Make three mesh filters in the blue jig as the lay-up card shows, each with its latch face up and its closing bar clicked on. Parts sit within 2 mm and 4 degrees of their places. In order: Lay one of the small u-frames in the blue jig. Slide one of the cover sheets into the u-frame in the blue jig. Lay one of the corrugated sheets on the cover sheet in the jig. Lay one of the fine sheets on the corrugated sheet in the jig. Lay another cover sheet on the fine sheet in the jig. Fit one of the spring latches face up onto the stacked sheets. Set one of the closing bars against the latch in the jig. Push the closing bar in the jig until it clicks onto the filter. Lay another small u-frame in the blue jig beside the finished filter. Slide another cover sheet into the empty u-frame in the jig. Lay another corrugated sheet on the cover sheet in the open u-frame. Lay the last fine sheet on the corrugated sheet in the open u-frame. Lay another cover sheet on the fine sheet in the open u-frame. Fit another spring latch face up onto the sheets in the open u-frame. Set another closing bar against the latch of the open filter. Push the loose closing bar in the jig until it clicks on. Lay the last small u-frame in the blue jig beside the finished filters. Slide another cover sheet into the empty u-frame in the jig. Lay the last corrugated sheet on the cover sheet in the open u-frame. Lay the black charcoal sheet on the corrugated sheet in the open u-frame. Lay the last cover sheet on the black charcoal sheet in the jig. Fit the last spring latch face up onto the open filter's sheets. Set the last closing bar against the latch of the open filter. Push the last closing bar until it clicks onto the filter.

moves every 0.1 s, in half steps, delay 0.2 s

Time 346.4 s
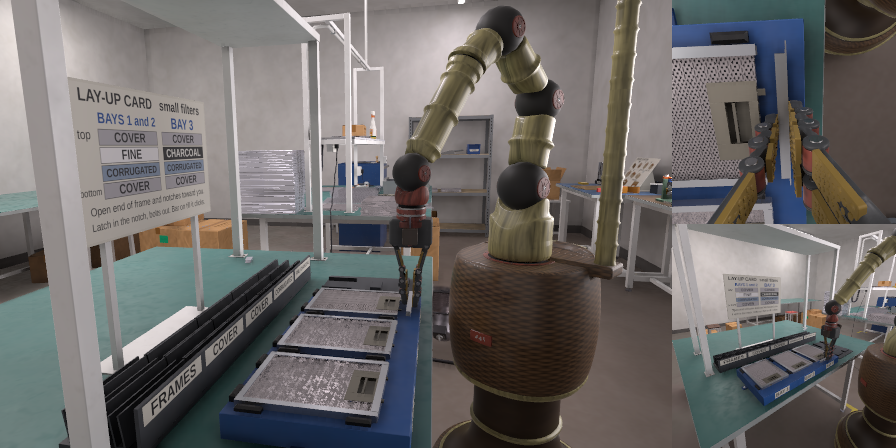C510 R542587487501600502598500478009e598437524

R500500502
hold
hold
R502498502500500500510
R502498502500500500506
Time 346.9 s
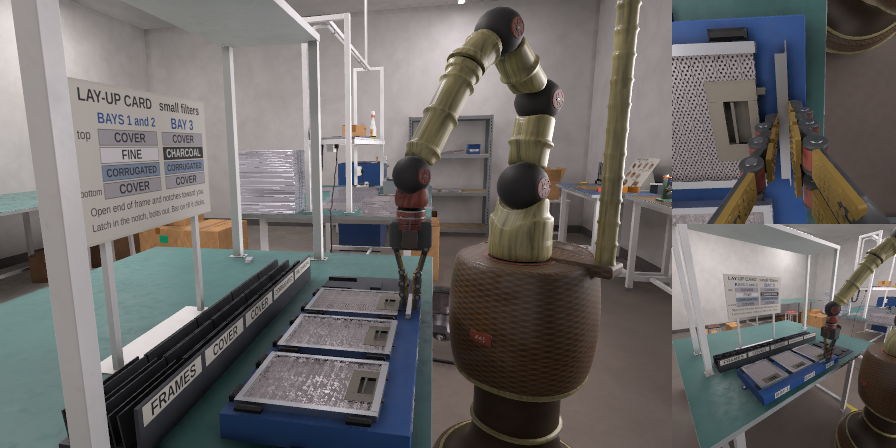C510 R542588487501600501598500478009e597437523

hold
hold
hold
hold
hold
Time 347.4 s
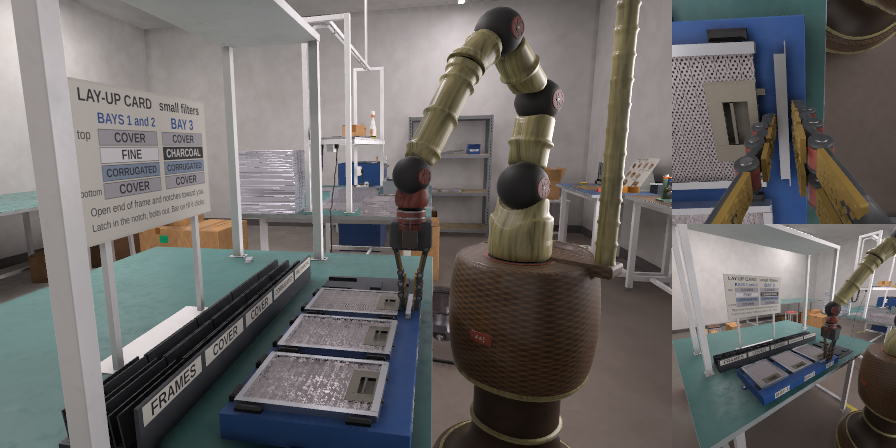C510 R542588487501600501598500478016e597437523

hold
R504482503
R508470501
R525476496
R539494494500500500485
R531514496
